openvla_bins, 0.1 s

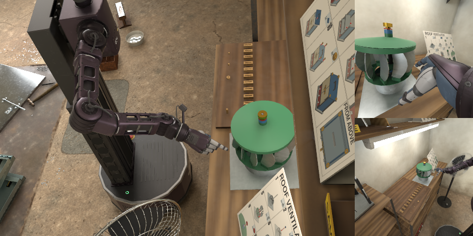R 137 85 1460, 74 22 63, 53 39 -76, 61, tips 13 -11 103, 13 89 104, 6 37 63, -8 34 56, -18 32 50. Base. Camera 1356, -18 -61 -77

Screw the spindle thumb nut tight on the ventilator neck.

127 123 133 120 125 127 192 128 128 128 128 128 128 128 128 128 128 128 128 128 128 128 128 128 128
